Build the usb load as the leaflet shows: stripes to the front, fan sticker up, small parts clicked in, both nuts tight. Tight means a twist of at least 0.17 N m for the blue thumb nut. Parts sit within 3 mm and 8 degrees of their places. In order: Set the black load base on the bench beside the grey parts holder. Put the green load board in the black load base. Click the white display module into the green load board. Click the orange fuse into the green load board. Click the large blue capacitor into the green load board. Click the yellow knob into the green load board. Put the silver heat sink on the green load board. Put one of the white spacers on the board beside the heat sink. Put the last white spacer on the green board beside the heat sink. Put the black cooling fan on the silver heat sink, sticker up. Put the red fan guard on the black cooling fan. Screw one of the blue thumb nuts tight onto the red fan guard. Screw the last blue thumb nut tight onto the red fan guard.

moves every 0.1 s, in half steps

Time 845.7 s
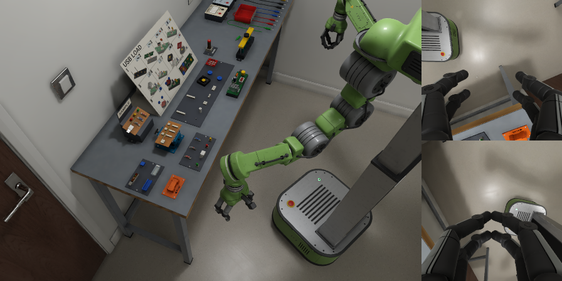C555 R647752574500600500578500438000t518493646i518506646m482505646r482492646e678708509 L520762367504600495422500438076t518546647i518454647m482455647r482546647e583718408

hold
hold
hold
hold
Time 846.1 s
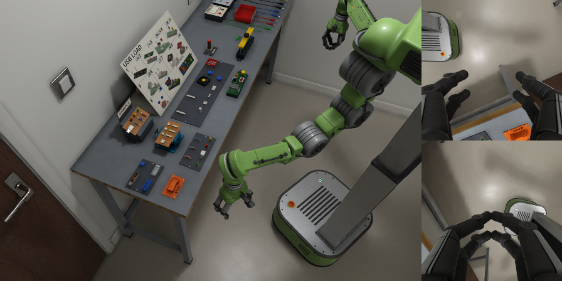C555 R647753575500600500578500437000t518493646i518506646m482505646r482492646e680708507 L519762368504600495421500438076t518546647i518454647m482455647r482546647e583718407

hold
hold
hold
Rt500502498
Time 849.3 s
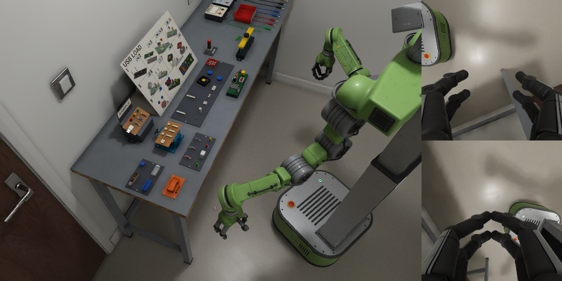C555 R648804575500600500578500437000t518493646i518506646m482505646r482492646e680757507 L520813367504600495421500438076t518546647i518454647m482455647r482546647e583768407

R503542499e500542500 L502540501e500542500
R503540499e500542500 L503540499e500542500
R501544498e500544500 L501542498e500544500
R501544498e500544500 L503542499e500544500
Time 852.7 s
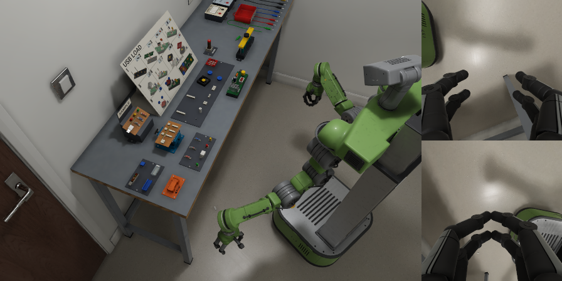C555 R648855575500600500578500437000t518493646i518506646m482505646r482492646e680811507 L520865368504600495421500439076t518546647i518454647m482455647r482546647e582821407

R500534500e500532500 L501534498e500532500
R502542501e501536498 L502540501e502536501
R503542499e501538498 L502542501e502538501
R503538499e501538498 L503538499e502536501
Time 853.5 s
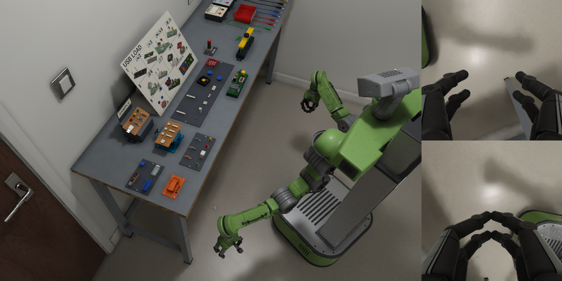C555 R648871575500600500578500437000t518493646i518506646m482505646r482492646e680825507 L520881368504600495421500438076t518546647i518454647m482455647r482546647e583835407

R503534499e500534500 L502532501e500536500
R503534499e500536500 L503534499e500536500
R501536498e500536500 L501536498e500536500
R500536500e500536500 L500536500e500536500
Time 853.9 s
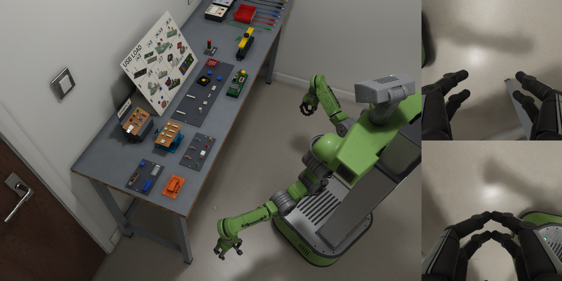C555 R648879575500600500578500437000t518493646i518506646m482505646r482492646e680832507 L520888367504600495421500438076t518546647i518454647m482455647r482546647e583842407

R500534500e500536500 L500534500e500536500
R502536501e500536500 L502534501e500536500
R503534499e500534500 L503532499e500534500
R503532499e500534500 L503532499e500534500
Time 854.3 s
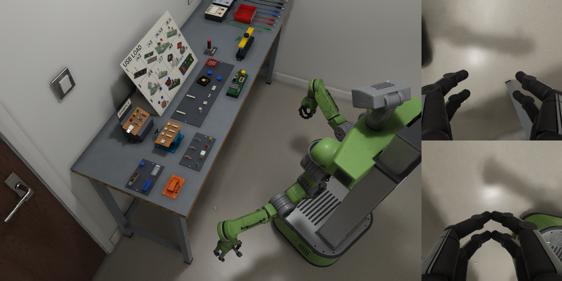C555 R648886575500600500578500437000t518493646i518506646m482505646r482492646e680839507 L520895368504600495421500438076t518546647i518454647m482455647r482546647e583849407

R500530500e500534500 L501530498e500534500
R500536500e500536500 L500534500e500536500
R501536498e500536500 L500534500e500536500
R503534499e500536500 L502534501e500536500
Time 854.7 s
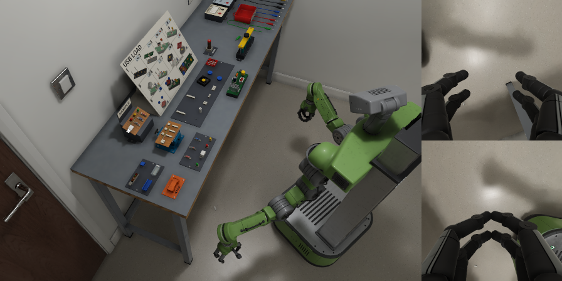C555 R648893574500600500578500437000t518493646i518506646m482505646r482492646e680847507 L520902368504600495421500438076t518546647i518454647m482455647r482546647e583857407

R502534501e500536500 L502536501e500536500
R500536500e500536500 L501536498e500536500
R501536498e500534500 L501534498e500534500
R501532498e500532500 L501530498e500532500
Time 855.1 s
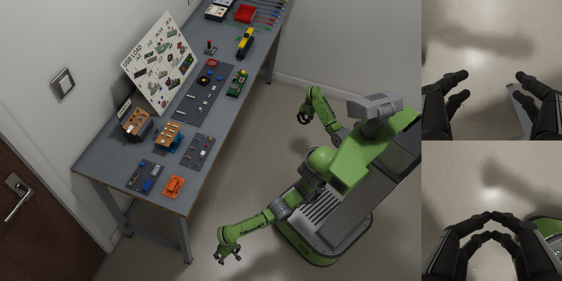C555 R648900575500600500578500437000t518493646i518506646m482505646r482492646e680854507 L520910367504600495421500438076t518546647i518454647m482455647r482546647e583864407

R502532501e500532500 L502532501e500532500
R502532501e500534500 L502532501e500534500
R502532501e500534500 L502532501e500534500
R501532498e500534500 L500530500e500534500
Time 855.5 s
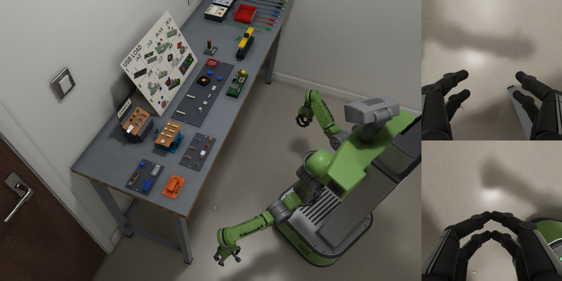C555 R648906575500600500578500437000t518493646i518506646m482505646r482492646e680861507 L520916368504600495421500438076t518546647i518454647m482455647r482546647e583871407

R501532498e500532500 L500530500e497534501
R500532500e500532500 L500530500e498534499
R500534500e500534500 L501534498e500534500
R500532500e500534500 L501532498e500532500
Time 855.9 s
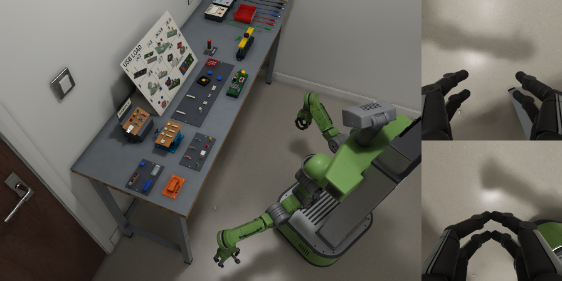C555 R648914575500600500578500437000t518493646i518506646m482505646r482492646e680867507 L520923367504600495421500438076t518546647i518454647m482455647r482546647e583878407

R503532499e500532500 L503532499e500532500
R502528501e500530500 L502528501e499532502
R500532500e500532500 L502532501e500532500
R500530500e500532500 L500530500e497532501
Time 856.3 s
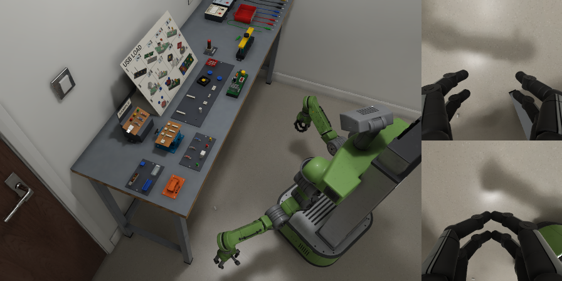C555 R648920575500600500578500437000t518493646i518506646m482505646r482492646e680874507 L520930368504600495421500438076t518546647i518454647m482455647r482546647e583884407

R501532498e500534500 L500532500e500532500
R503532499e500534500 L500530500e500532500
R500532500e500532500 L502530501e500532500
R500530500e500530500 L500530500e500532500
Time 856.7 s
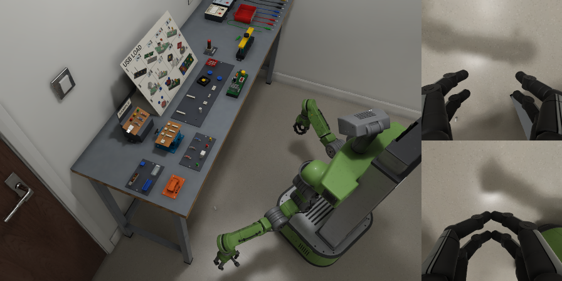C555 R648927575500600500578500437000t518493646i518506646m482505646r482492646e680881507 L520936368504600495421500438076t518546647i518454647m482455647r482546647e583891407

R500528500e500530500 L501528498e498530499
R503530499e500532500 L501530498e500530500
R502530501e500532500 L500530500e500530500
R500530500e500530500 L502530501e499532502
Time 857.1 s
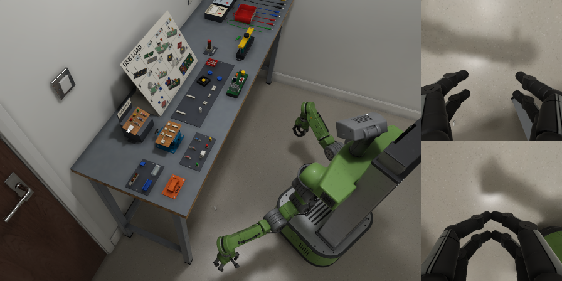C555 R648933575500600500578500437000t518493646i518506646m482505646r482492646e680887507 L520943368504600495421500438076t518546647i518454647m482455647r482546647e583897407

R500530500e500530500 L500528500e500532500
R501530498e500530500 L500528500e500532500
R500530500e500532500 L500528500e500530500
R500526500e501530503 L502526501e500528500
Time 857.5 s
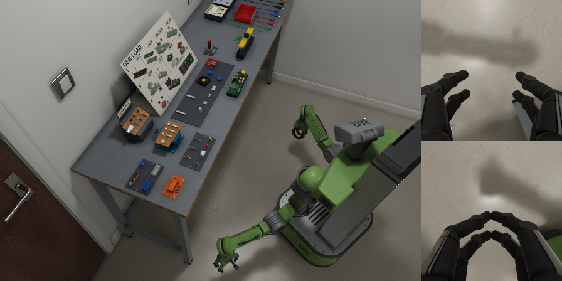C555 R648939575500600500578500437000t518493646i518506646m482505646r482492646e680893507 L520949368504600495421500438076t518546647i518454647m482455647r482546647e583903407

R500520500e501526503 L503520499e498524499
R502512501e501516503 L501510498e498518499
R502504501 Le498506499
Re500500500 Le497502501
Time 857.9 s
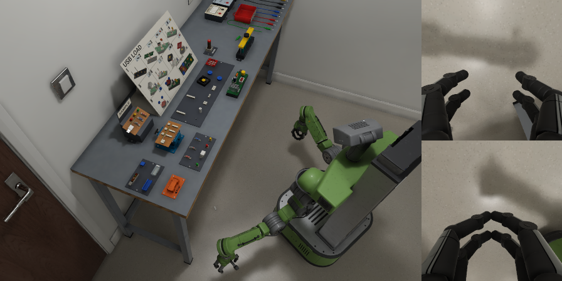C555 R648941575500600500578500437000t518493646i518506646m482505646r482492646e680897507 L520951367504600495421500439076t518546647i518454647m482455647r482546647e582907407

hold
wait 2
Lm500499500r500501500
Lt500506501i500495501m500494501r500506501
Lt500516502i500485502m500484502r500515502
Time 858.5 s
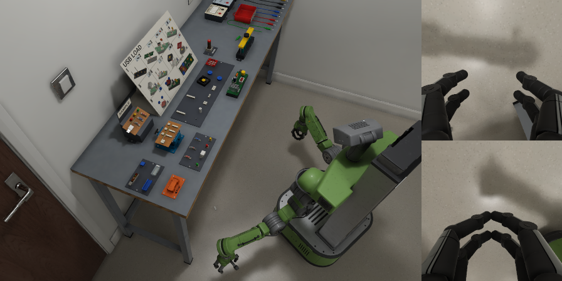C555 R648941575500600500578500437000t518493646i518506646m482505646r482492646e680897507 L520951367504600495421500438082t518549647i518451647m482451648r482549648e582907407

Lt500521501i500477500m500477500r500523500
Lt500518500i500478499m500478499r500522499
Lt500513498m500486498r500514498
hold
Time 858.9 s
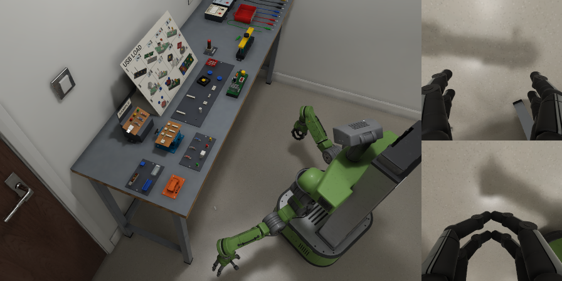C555 R648941575500600500578500437000t518493646i518506646m482505646r482492646e680897507 L520951367504600495421500438126t518571648i518428647m482427647r482572647e582907407

hold
hold
L496504514t500492500i500504500m500504500r500497500
L489510531500502500500t500487500i500509500m500509500r500491500
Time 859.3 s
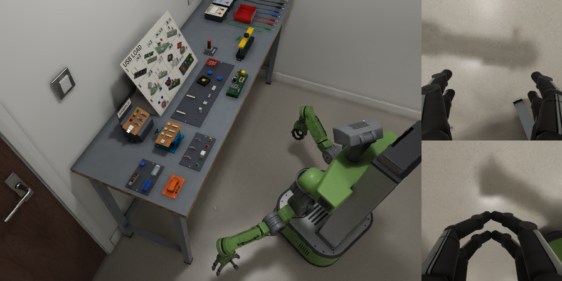C555 R648941575500600500578500437000t518493646i518506646m482505646r482492646e680897507 L519951369504600495421500438124t518569647i518429647m482429647r482571647e582907407

L480516553502504501500t500488500i500511500m500511500r500489500
L473520570502506501500t500492499i500510499m500511499r500489499
L470524580502506501500t500495500i500510500m500510500r500490500
L469526584502506501500t500496500i500511500m500511500r500489500
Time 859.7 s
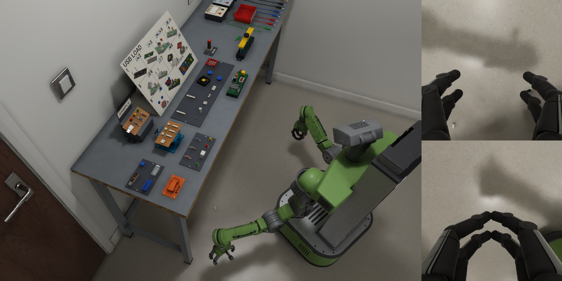C555 R648941575500600500578500437000t518493646i518506646m482505646r482492646e680897507 L515955381504600495419500441101t518558646i518441647m482442647r482559647e582910412

L469526584t500496500i500511500m500512500r500488500
L469524581501504503500t500494500i500511500m500511500r500489500
L469524581502506504500t500493500i500511496m500511495r500489495
L473524582503506502500t500492500i500511491m500512490r500488490
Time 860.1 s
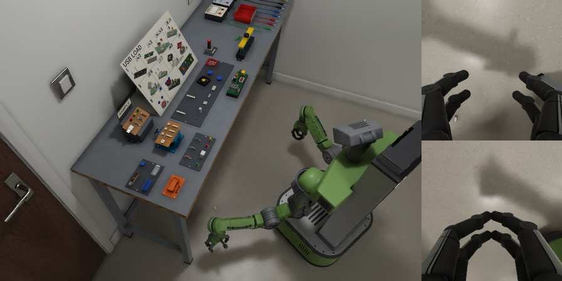C555 R648941575500600500578500437000t518493646i518506646m482505646r482492646e680897507 L507962401503600496417500444077t518550647i518457645m482458644r482542644e580913417

L475524583503506502500t500492499i500512486m500513485r500487485
L478524585503506502500t500491495i500511487m500511488r500489488
Rt500503499 L482524587502506501500t500491491i500511492m500510493r500490493
L486524587502506501500t500491489i500510497m500510498r500490498
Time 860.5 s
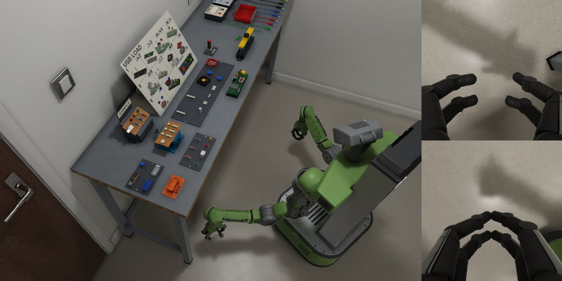C555 R648941575500600500578500437000t518493646i518506646m482505646r482492646e680897507 L503967418503600497415501448050t518538640i518472631m482472631r482528631e578914422

L489524586502506504500t500489489i500511500m500511500r500489500
L492524588t500490493i500505500m500505500r500495500
L495522588503504502500t500492496i500505500m500504500r500496500
L498522587502506501500t500493499r500498500
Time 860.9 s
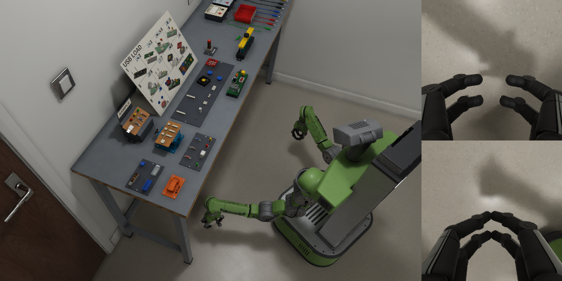C555 R648941575500600500578500437000t518493646i518506646m482505646r482492646e680897507 L502971434502600498413500450032t518527631i518479631m482480631r482521631e577916427

L502524587503506502500t500494500
Rt500502499 L503524590503506502500t500495500m500501500
L504522588503506502500t500498500
L502522587502506501500t500499498i500504498m500504498r500496498
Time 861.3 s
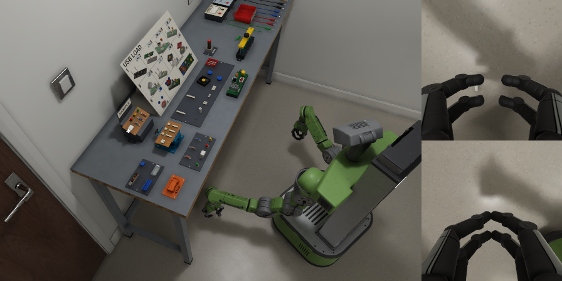C555 R648941575500600500578500437000t518493646i518506646m482505646r482492646e680897507 L502977454501600499411500455024t518521631i518481631m482481631r482519631e576916433

L502522587502506501500t500498500i500501500m500501500r500499500
L503524583502504501500t500498499i500502499m500502499r500498499
L502528564503504502500t500498501i500498501m500498501r500502501
L502532540
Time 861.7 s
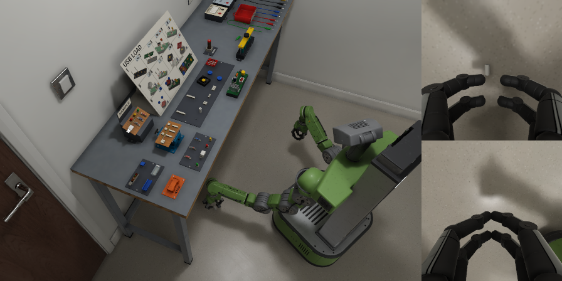C555 R648941575500600500578500437000t518493646i518506646m482505646r482492646e680897507 L502983469500600499409500458020t518519630i518482630m482482630r482518630e573915440

L501532519
L500528507
L500518500
hold
